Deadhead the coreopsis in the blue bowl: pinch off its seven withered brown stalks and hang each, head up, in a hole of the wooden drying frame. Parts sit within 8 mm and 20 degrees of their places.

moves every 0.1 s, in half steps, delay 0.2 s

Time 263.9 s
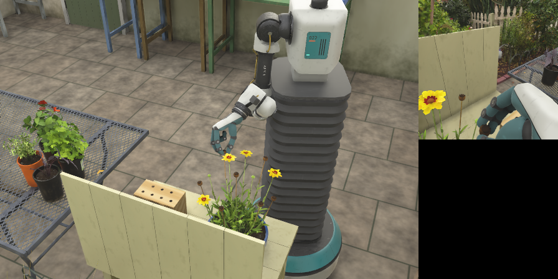C536 R509725538499579439402488486006t515535624i524557625m506556625r491541557l479541552e549739633

hold
hold
hold
R503498500
R503500500
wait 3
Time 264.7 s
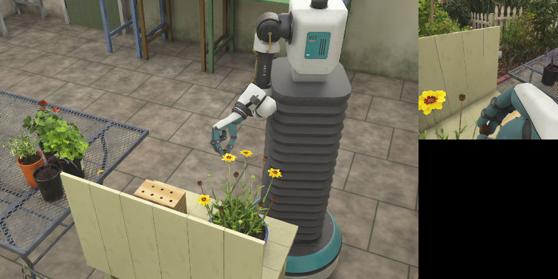C536 R509725538499579439402488486006t515535624i525556625m506556625r490542556l478542551e549739633

R497484503
R489478506
R462494509504502501500
R435522508508502503500
R415544507514502503500
R408554506517500503500
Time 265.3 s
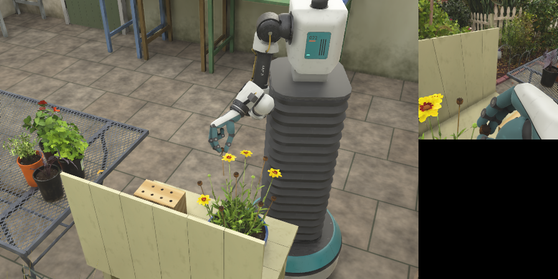C536 R506724539499580440402488486006t515535624i525556625m506556625r490542556l478542551e543739634

R409558504520502503500
R411558503520502506500
R415558502520502506500
R414560503520502506500
R419556503516502504500
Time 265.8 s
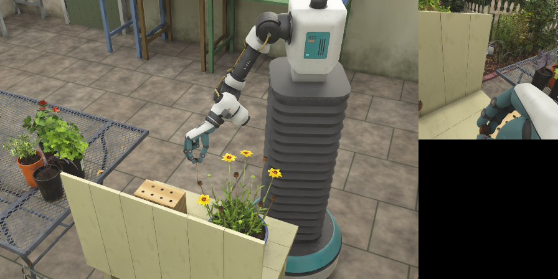C536 R483738541496588452402487486006t515535624i525556625m506556625r490542556l478542551e513729643

R426550502513500504500
R445538504508500503500
R466522502t502515495i497491496r500501499
R486508503
R497500500
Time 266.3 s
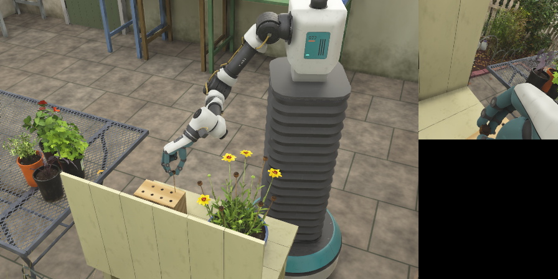C536 R463753542492593464402486484006t515535624i525556625m506556625r490542556l478542551e504723643

hold
hold
R502508487504500499500
R502518476506500497500
R499522479
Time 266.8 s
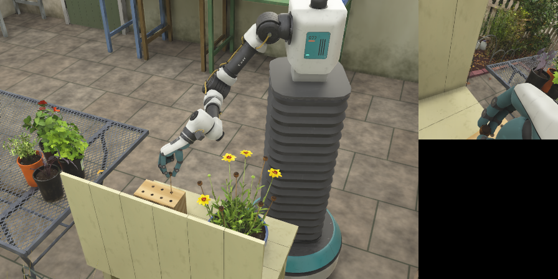C536 R460754542492593464402486484006t515535624i523556625m506556625r490543556l478542551e504722643

R497522491
R497520500
R499518501
R501510501
hold
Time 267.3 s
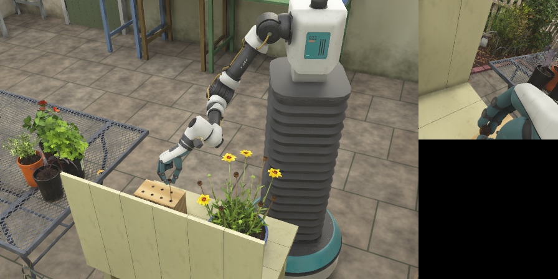C536 R460760539493594467402488484006t515535624i523556625m506556625r490543556l478542551e508725637

hold
hold
R501500501
R500504500
hold
hold
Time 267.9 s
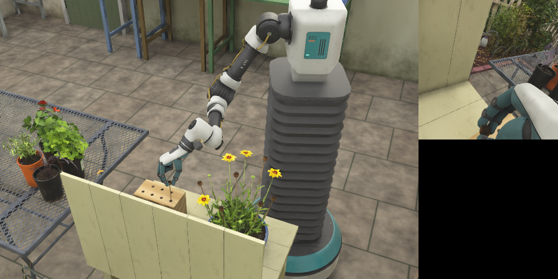C536 R459762539493594467402487484006t515535624i523556625m506556625r490543556l478542551e509726637

R503496500
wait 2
R503514500
R504534501
R504558501
R503570500
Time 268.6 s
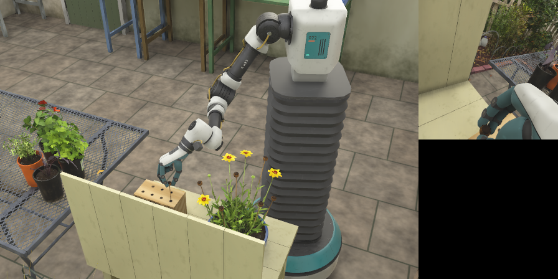C536 R459764539493594467402487484006t515535624i523556625m506556625r490543556l478542551e509726637

R503568500
R503554500t502512496i499494498m500495498
R503530500t501504499i500498499m500498499
R501510501t500499500i500501500m500501500
Rt500497500i500503500m500503500
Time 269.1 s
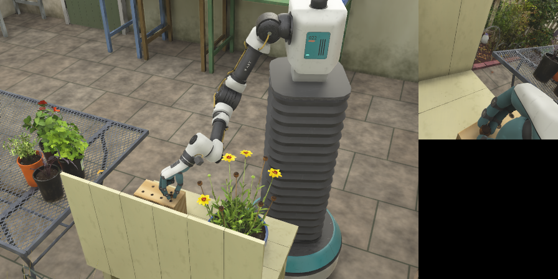C536 R460780539493594467402488484006t515535624i523557625m506556625r490543556l478542551e516730635

Rt500496500i499504500m500504500
hold
Rt500499500i500502500m500504500r500499502l500499502
Ri501502500r500499503l500499503
Rr500498507l501498506
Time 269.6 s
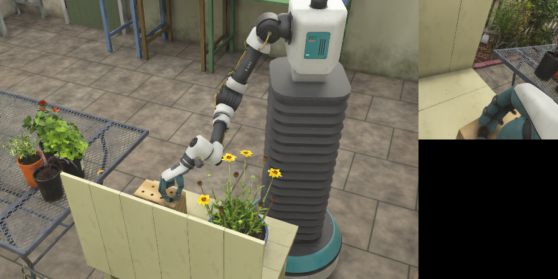C536 R460782539493594467402487484015t515530624i523561625m506560625r490543556l478542551e517730634

Rr500500505l500499504
Rr500500503l500500503
Rt500497500i500503500m500503500r500500502l500500502
R501484499r500500502
R503468500r500500502
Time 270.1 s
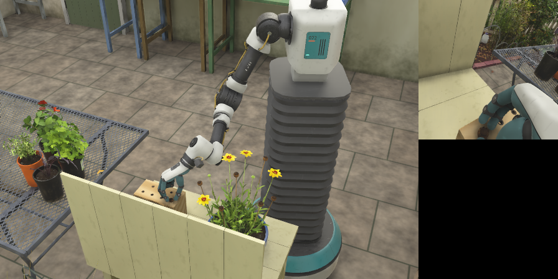C536 R460782539493594467402487484017t515531624i524563625m506563625r490541562l478540557e517730634

R507442496497496497500r500500502l501500501
R514420489492490494500
R530406476487482490500r500499501
R543406467483478486500l500499501
R551406458479474484500
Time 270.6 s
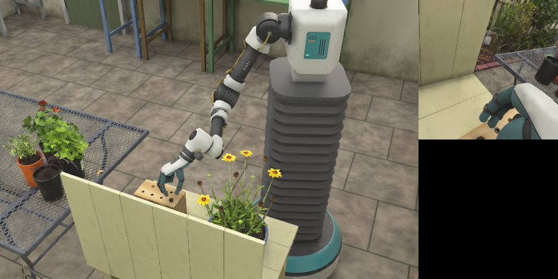C536 R461771538496593464402489481023t515528624i524566625m506566625r490541565l479540559e512728637

R551408455479472484500
R553412454479472484500
R556410451479474484500
R554414453480478486500
R550422457483482488500
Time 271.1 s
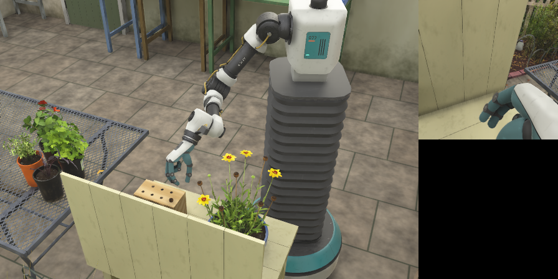C536 R473748527517585450408496461023t515528624i524566625m506566625r490540566l478539560e503721640

R540440467490486493500
R529460478496492496500
R514478489
R507488496
hold
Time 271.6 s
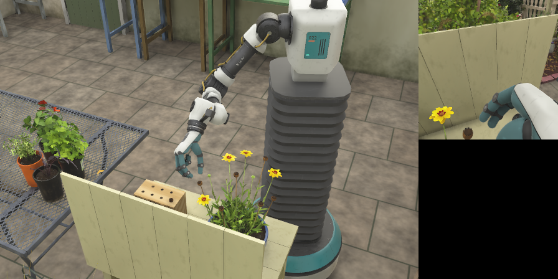C536 R485731517532577445414499449023t515528624i524566625m506566625r490540566l478539560e501719634

hold
hold
R507512493
R513524482500500497500
R517530475
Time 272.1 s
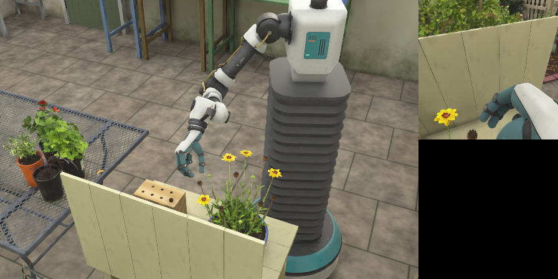C536 R485730517532577444414499449023t515528624i524566625m506566625r490540566l478539560e501719633

R516526476
R513520485
R507508493
R503500497
hold
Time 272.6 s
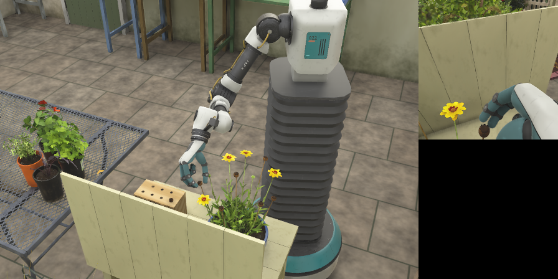C536 R489737512533576445414500449023t515528624i524566625m506566625r490540566l478539560e509725628

hold
Rt500504500i500496500m500495500
hold
Ri500496500m500495500
Rt500503500i500496500m500495500
Ri500496500m500495500
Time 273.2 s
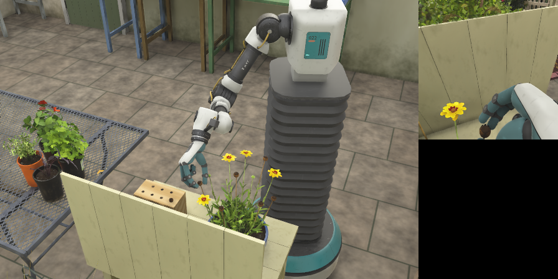C536 R489738511533576444414500449017t515530624i524563625m506562625r490540566l478539560e510725627

Rt500503500i500496500m500495500
Rt500499500i500496500m500500499
Ri500495500m500501499
Rt500503499i499499499m500498499
Rt501511498i499498499m500494499r500500498l501501498
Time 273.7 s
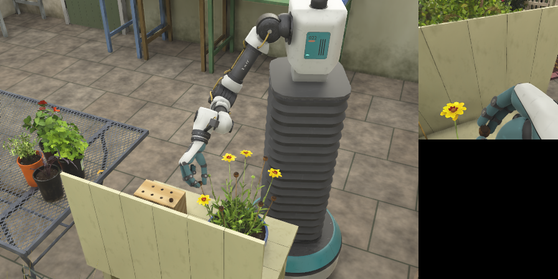C536 R489738511533576444414500449010t515532624i524558625m506557626r490540566l478539560e510725627

Rt501512497r500500497
R501496501t501511497i499496499m500494498r500500497l501500497
R501492501t501511497i499494498m499493497r500500497l500500497
R501490501r500500497
R501490501r500500497l500500498
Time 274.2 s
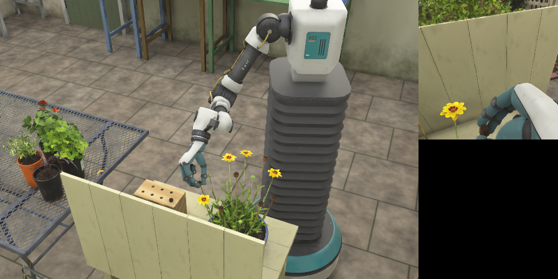C536 R489738511533576445414500449008t515534624i524557625m507557626r490540563l479540557e510725627

R501488501t501514495m500493496r500500497l501501498
R500488503t501516494i498494497m500492496l501501498
Rt501511496i498494498r500501498l500501498
R501496501t501507498m500496499r500501498l500500498
Rt499493504i501501502m501501503r500500508l500498507
